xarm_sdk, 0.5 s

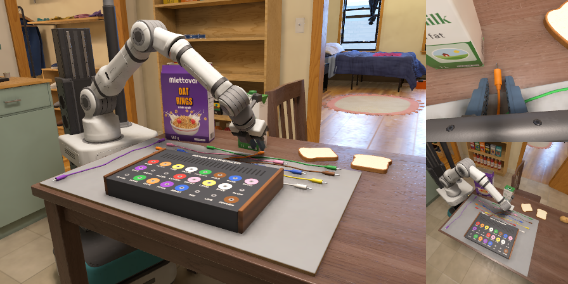R 659 288 39, -14 61 -78, 97 22 -1, 22. Base. Camera 1381 -497 392, -74 61 -30, 64 77 -3
arm.set_servo_cartesian([658.6, 288.2, 39.4, -179.6, -38.9, 102.6])
arm.set_gripper_position(174)
base.move(0.0, 0.0, 0.0)

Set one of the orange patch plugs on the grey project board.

arm.set_servo_cartesian([656.1, 301.7, 18.9, -179.7, -39.0, 102.6])
base.move(-0.2, 0.0, 0.0)
